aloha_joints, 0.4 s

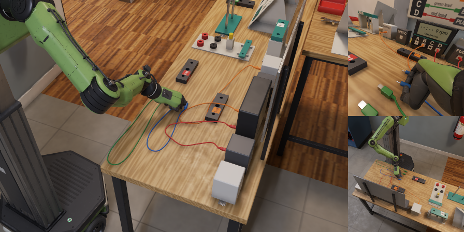R joints -36 59 106 -54 123, 347 -503 -4, 35 5 -94, 30 -95 5, 0, tips 18 35 105, 19 56 108, 6 44 67, -10 40 59. Torso joints 725. Base. Camera -597 -1067 1042, 60 37 -71, 52 -86 0
[-0.626, 1.038, 1.853, -0.945, 2.140, 0.00, 0.018, 0.035, 0.105, 0.019, 0.056, 0.108, 0.006, 0.044, 0.067, -0.010, 0.040, 0.059, 0.725, 0.000, 0.000, 0.000]

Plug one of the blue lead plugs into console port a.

[-0.734, 1.196, 1.906, -0.961, 2.324, 0.00, 0.019, 0.038, 0.104, 0.020, 0.052, 0.106, 0.006, 0.044, 0.063, -0.010, 0.042, 0.056, 0.725, 0.000, 0.000, 0.000]
